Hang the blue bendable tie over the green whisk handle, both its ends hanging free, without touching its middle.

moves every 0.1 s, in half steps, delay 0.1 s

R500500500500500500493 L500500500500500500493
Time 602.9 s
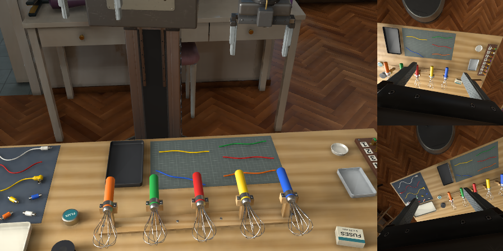C539 R446596474500600500600500496110e407518534 L541616470500600500600500496110e575539522

R504510499500506500500 L496504499501504502500
R510528497500514500489 L488508495499510504486
R517550493500526500500 L481514491500516508500
R522568490499534498493 L473520487501520510493
R526578488499538498500 L471524485501522512500
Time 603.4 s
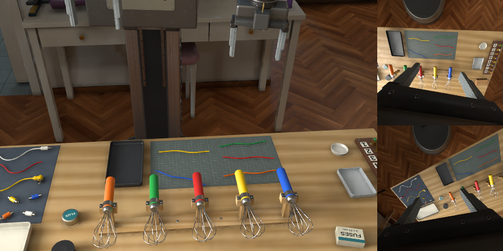C539 R448603474500600500599500483089e407520531 L539618469496600500599504488090e576540521

R528582488499538498493 L469524486500524515494
R530584487499538498500 L469522488500524515500
R530586487499540498492 L469522488499524513493
R530586487499540498500 L469522488499524513500
R530588487499540498493 L469522488499526513493
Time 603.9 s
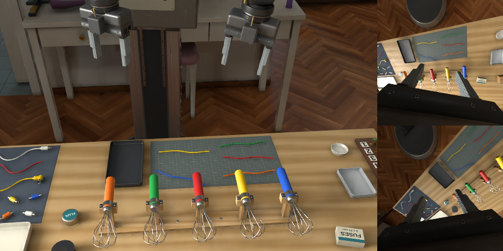C539 R455624470501600500587499451073e409531518 L531624466486599503594515468076e576545517

R532588487499538498500e516566446 L469522488500526515500e502530477
R532588487499538498493e513574444 L469522488500524515493e502536472
R532588487499540498500 L469522488499522513500e501536473
R532588487499540498492 L471522487499524513493
R530586487499538498500e522578460 L469522488499524513500
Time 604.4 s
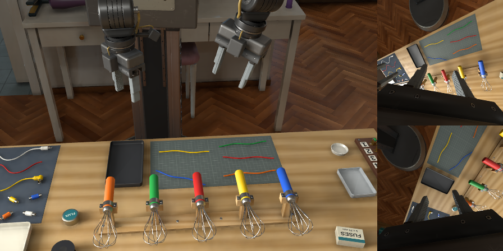C539 R463647467502600499565498424052e413548505 L523630463475597507582525449056e576552511

R530584487498538499493e521582463 L470522490502524514493
R528584488498540499500e522584467 L469522488501524512500
R528582488499540498493e519580474 L469522488499524513493
R526580488499538498500e523580479 L470522490499524513500
R526576488499538498492e522578483 L472522489500524515493
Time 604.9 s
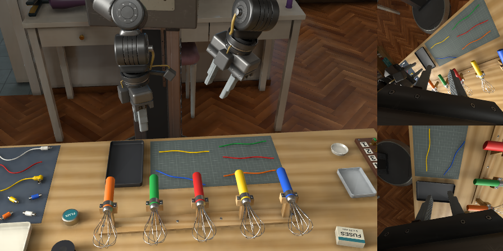C539 R470668463503600498536497407037e419568496 L516636460467593514566533433041e572557505

R524572491498538499500e523576487 L472522489500524515500
R523570491498540499493 L472522489499524513494
R521568492499540498500 L470522490499524513500
R519564493499540498500e518572497 L470520490499524513500
R514558492499540498500e516570499 L470520490499524513500
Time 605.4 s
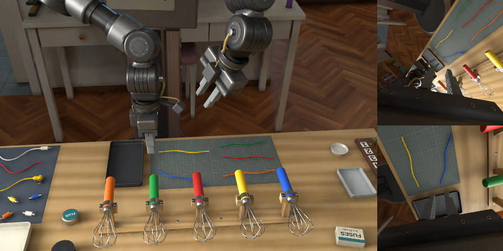C539 R476686461503600497502497400022e425587493 L509641457460589522546540421028e567562500

R513554494499538498500e515562502 L471520487501524512500
R511548495499538498500 L472522489501524512500
R508544498499538498500 L472524489499524513500
R507532496498536499500 L474518491499522513500
R504524499498530501500 L479516493501518510500
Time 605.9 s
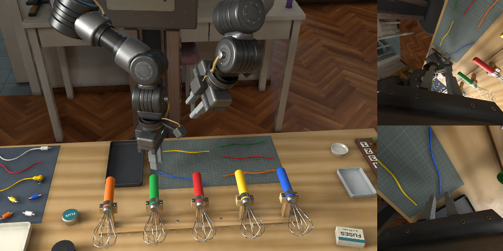C539 R479699460504600496469497405022e429602494 L501647454457584531524544414028e558567494

R502514499500518500500 L486510496500512506500
R500506500500508500500
hold
hold
hold
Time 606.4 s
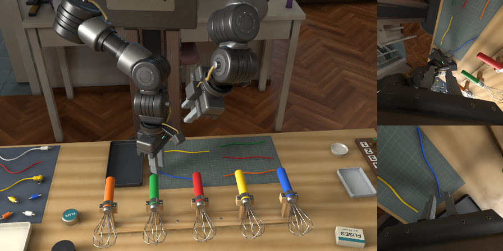C539 R479701459503600495458497409022e431606494 L499649454456583535516545412028e554569491

R500502500500500500495
R499506498
R502510499499500498500
R502510499
R500512500
R500512500
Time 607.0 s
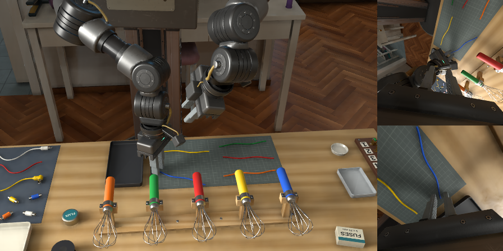C539 R479703459504600495458497409017e431607494 L499648454456583535516545412028e554569491

R500512500
R500500500
hold
hold
hold
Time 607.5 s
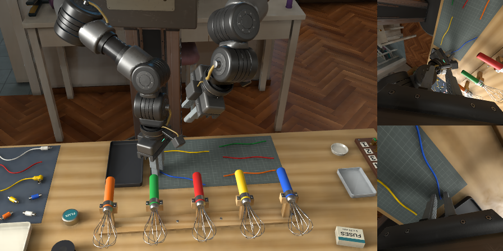C539 R479704459504600495458497409017e431608495 L499649454456583535516545412028e554569491

hold
hold
R500500500500500500483
hold
hold
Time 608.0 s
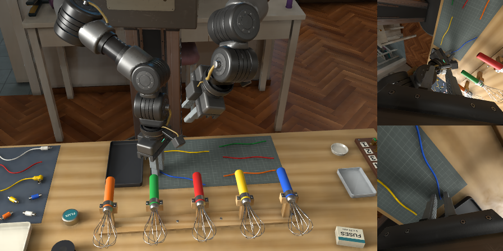C539 R479704459504600495458497409012e431608495 L499648454456583535516545412028e554569491

R500500500
hold
hold
R496478499498498501500 L493504498500502500500
R491456496494494500500 L486508496
R476436490487486499500 L480510495499504502500
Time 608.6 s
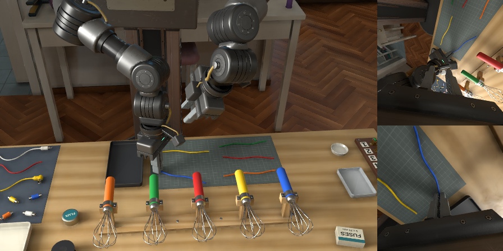C539 R479701459504600494459496409003e431607494 L499649453456583535515545412028e553569491

R463432488481480499500 L476512495499504502500
R450428485477476498500 L476514495499506502500
R441430484474476497500 L475514493501506502500
R432432480476476496500 L475514493501504502500
R427434479477476498500 L475514493499504502500
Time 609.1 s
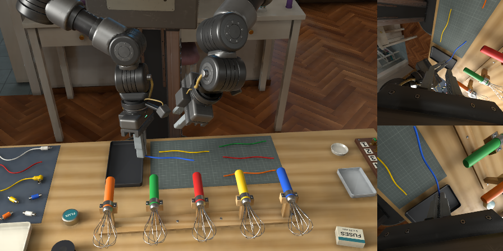C539 R468684456508597476476479405003e413591490 L493652452456582537511545412028e548572489

R427432479477476498500 L475514493499504502500
R430436482477476498500 L477512494499506502500
R441442484479480500500 L480512495
R457456487483484499500 L484508496499504502500
R477474494 L491504496
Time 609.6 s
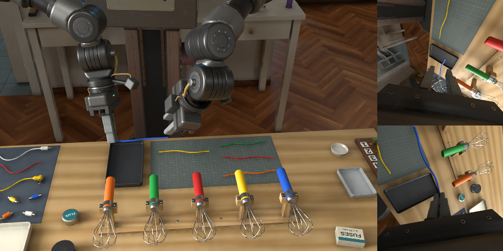C539 R451669451515590460494460408003e390577491 L487655450456581538507545411028e542576487

R493490498
hold
L502500499
hold
L497508503501498502490
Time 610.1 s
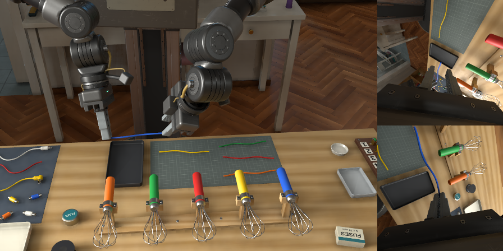C539 R449666450516589458495458409003e385575492 L487656450456581538506545411028e541577486

L490520509
L487532514499498504500
L486534516499496504500
L485532515499496504500
L485526513499498504500
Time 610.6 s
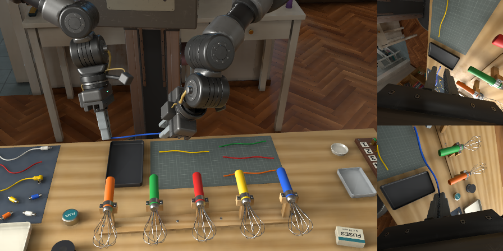C539 R449666450516589458495458409003e385575492 L484662452453580537507545411018e544581486

L488516510
L495508504
hold
hold
L500498500500500500482
hold
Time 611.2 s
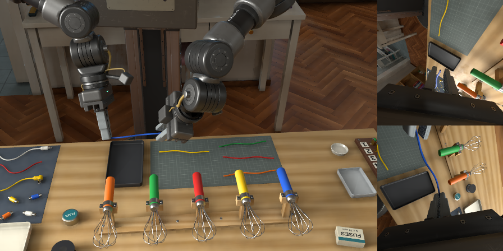C539 R449666450516589458495458409003e385575492 L482665454451579536506545411018e546584486

hold
L501500502
hold
hold
L500500500
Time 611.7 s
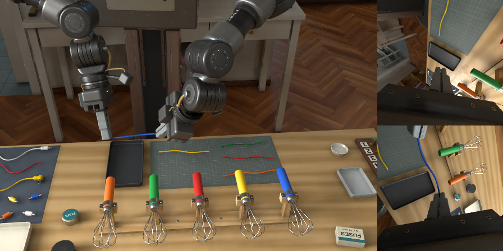C539 R449666450516589458495458409003e385575492 L482665454451579536506545411002e546584486

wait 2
R499498498500504494500 L499498498500494506500
R501498498502510485500 L499496498498486515500
R501496498505518476500 L499494496496480524500
R503496497506522471500 L496492495496476528500
R505494495507524467500 L496490493496474530500
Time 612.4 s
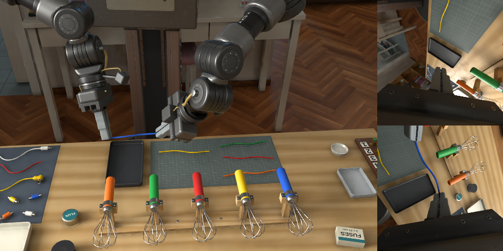C539 R449666450522588458486460409003e381577492 L482664453442575531509544411002e554588487

R505494495507524467500 L494490493496474530500
R505494496507524467500 L492490494494474531500e574552533
R507494496505524467500 L492490494494472531500e569554538
R510494497505524467500 L490490495494472531500e561554539
R510492497507524467500 L490492495496472530500e552558535
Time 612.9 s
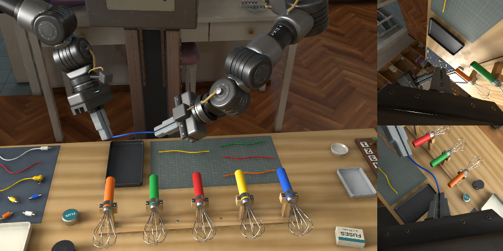C539 R450665449536582457457473414003e369584493 L481662452420559513518544412002e573600494

R510492497507524467500 L490492493496472530500e546564539
R509494495507522467500 L490492493495472533500e540566537
R511494495505522467500 L488492493494474531500
R512494497508524469500 L488492493494474531500
R512494497508524469500e481530506 L488492493494474531500
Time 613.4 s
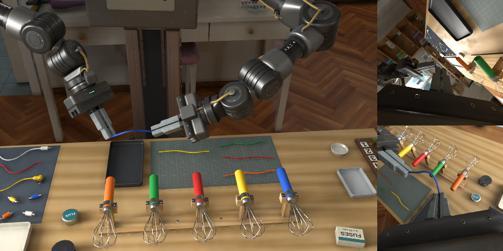C539 R453663448549573452436493424003e361593495 L478660450407536491527547416002e584615503

R514492498507524467500 L488494493494472531500
R514494498507524467500 L486494496496472530500
R513492496507524467500 L486494494496472530500
R513494496508524469500 L486494494494474531500
R514494498508526469500 L486494494494474531500
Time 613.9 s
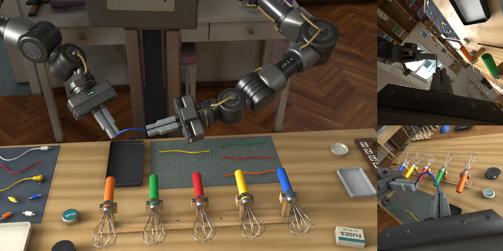C539 R456661447557561445423518439003e356602497 L475659448406512468533552421002e587630510

R514494498508526469500 L486494494494472531500
R516492498507526467500 L484494494495472533500
R514492498505524467500 L484494494494472531500
R514494498506524469500 L484496494494474531500e455570517
R512496499507520473500 L488496495495476526500e456558515
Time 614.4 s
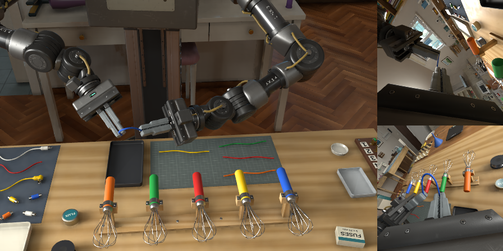C539 R460659446559549436420543459003e355612499 L471657447416486448536558427002e581648515

R512496499506516477500 L491500498495482520525
R506496500502510487500 L496500499497488511500
hold
hold
hold
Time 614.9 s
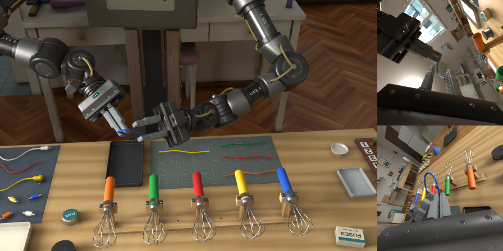C539 R462659446558542431423556470003e356619500 L469657446426473438537561430027e573657518

hold
R501500498497498505500 L512504511501504498500
R502504493495496510500 L527508523502508493500
R509518493490494515500 L549508532501510489500
R517536495488492518500e523510491 L563506532502512487500
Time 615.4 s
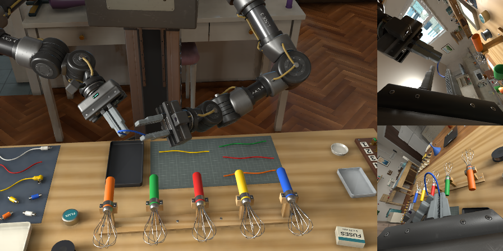C539 R462659445558543431422553468003e357618499 L472658448425475439537561430027e577656519

R524556497487492518500e531522491 L566502527502512487500
R527568499487492518500 L562498520502514487500
R527572501488492518500 L553496512502512487500
R527572499488492516500 L547494505501512487500
R526572497488492516500 L540494503502512487500
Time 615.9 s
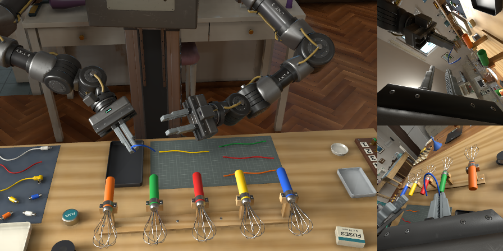C539 R468673444556545430417536457003e364624497 L487658454417485447536558427027e593644525

R526570495488492516500 L534494503502512487500
R518558491490492515500 L523494502502512487500
R511542488493494512500 L513498502501510489500
R504520491 L504498501500506494500
R501506496499500502500
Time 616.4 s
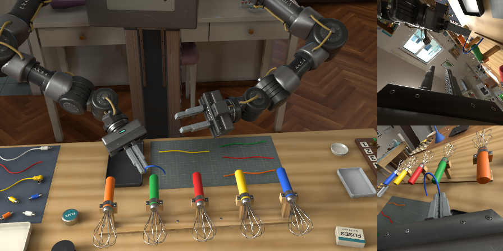C539 R473688442555546430417521449003e373632497 L494657454411495455535555424027e599635527

R500500500
L500500500
hold
R500500494
R501502481500498500500
R499504469500496500500
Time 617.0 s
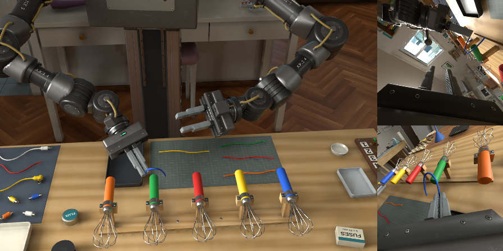C539 R473689441554546429416520449003e374633497 L495657454410496456535555424027e599634526

R500504465501496502500
R500506465
R503508466
R502514472
R503516482
